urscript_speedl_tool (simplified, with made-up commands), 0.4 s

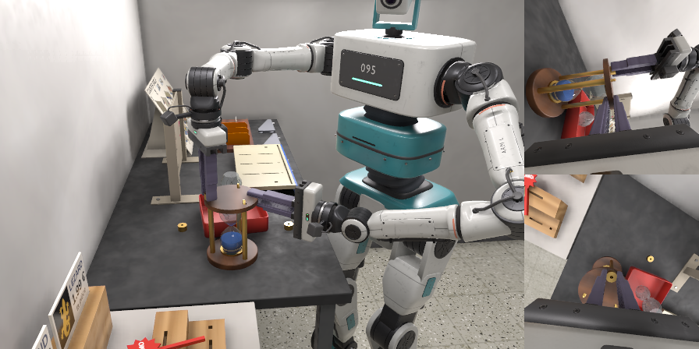R -122 463 904, 0 100 0, -43 0 90, 23. L -19 484 923, -87 0 49, 0 -100 0, 10. Base. Camera 645, 0 42 91, 100 0 0

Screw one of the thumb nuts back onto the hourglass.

right: speedl(in_tool([0.000, 0.001, -0.001, 0.00, 0.00, 0.42]), a=5)
right: rq_move(255)
left: speedl(in_tool([0.000, 0.000, 0.000, 0.00, 0.00, 0.00]), a=5)
left: rq_move(252)
set_base([0.000, 0.000, 0.000])
